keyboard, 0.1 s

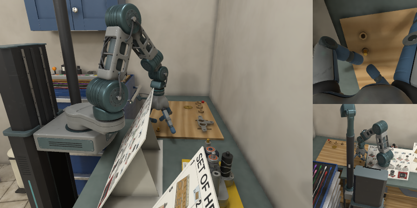R 7 438 860, 0 100 -1, 83 1 55, 16, tips 0 -17 127, 124 0 138, 0 18 128, -124 0 138. Base. Camera 1292, 0 36 93, 100 0 0

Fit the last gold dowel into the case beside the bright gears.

> f3
